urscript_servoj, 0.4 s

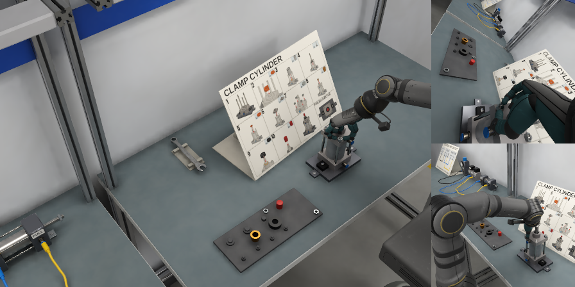R joints 27 -6 30 119 40 44 -64, 433 109 138, 0 0 -100, 71 70 0, 8, tips 15 25 90, 15 53 92, 6 37 60. Torso joints 511. Base. Camera -191 990 1220, 56 -40 -72, -61 -79 -3
servoj([0.4676, -0.1111, 0.5181, 2.0685, 0.6907, 0.7755, -1.1211])
rq_move(230)
set_thumb([0.015, 0.025, 0.090])
set_index([0.015, 0.053, 0.092])
set_middle([0.006, 0.037, 0.060])
set_torso([0.511])
set_base([0.000, 0.000, 0.0000])

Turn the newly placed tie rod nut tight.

servoj([0.4675, -0.1111, 0.5184, 2.0684, 0.6902, 0.7745, -1.1206])
rq_move(246)
set_thumb([0.006, 0.028, 0.090])
set_index([0.023, 0.048, 0.092])
set_middle([0.006, 0.037, 0.059])
